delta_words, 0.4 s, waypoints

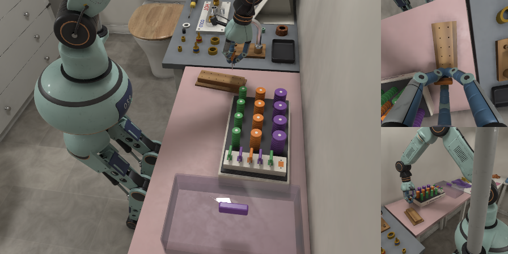R 97 694 949, -19 98 2, 80 15 58, 0, tips 0 -6 147, 5 4 148, -6 4 147. Base. Camera 814, -5 74 67, 100 7 0

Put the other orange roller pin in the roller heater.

R left 3 down 72 away 3 tipaway 0 open 3t500512494i484489489m514491491
